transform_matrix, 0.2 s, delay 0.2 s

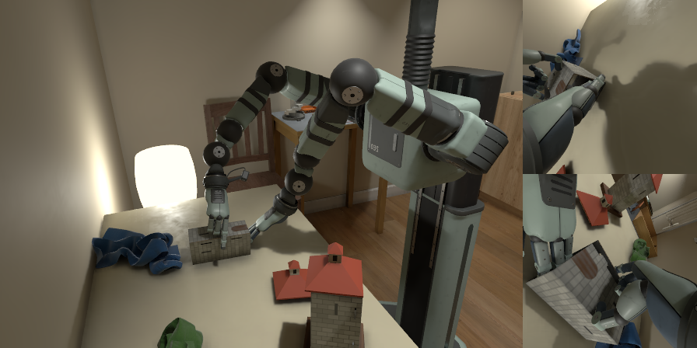R 586 -34 68, 19 -8 -98, 11 99 -6, 41, tips 13 12 90, 18 93 102, 5 37 63, -8 34 56. L 444 -30 3, -12 4 -99, -94 32 13, 25, tips 47 -87 62, 22 -120 81, 4 -129 86, -15 -120 84. Base. Camera 721 756 568, -29 -87 -40, -94 33 -5
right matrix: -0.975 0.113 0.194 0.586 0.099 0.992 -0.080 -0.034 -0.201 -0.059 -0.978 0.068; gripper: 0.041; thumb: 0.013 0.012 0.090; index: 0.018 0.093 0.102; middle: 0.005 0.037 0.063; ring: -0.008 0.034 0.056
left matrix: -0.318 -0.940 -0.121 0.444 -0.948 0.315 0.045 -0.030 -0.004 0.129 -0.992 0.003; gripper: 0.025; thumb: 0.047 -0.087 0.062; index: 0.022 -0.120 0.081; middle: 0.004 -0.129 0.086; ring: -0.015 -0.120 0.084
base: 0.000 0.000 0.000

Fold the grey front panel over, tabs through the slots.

right matrix: -0.975 0.112 0.194 0.587 0.099 0.992 -0.078 -0.034 -0.201 -0.057 -0.978 0.064; gripper: 0.039; thumb: 0.013 0.011 0.090; index: 0.017 0.090 0.104
left matrix: -0.316 -0.935 -0.160 0.441 -0.949 0.311 0.056 -0.028 -0.003 0.169 -0.986 -0.003; gripper: 0.010; index: 0.023 -0.121 0.081; middle: 0.002 -0.118 0.096; ring: -0.014 -0.122 0.081
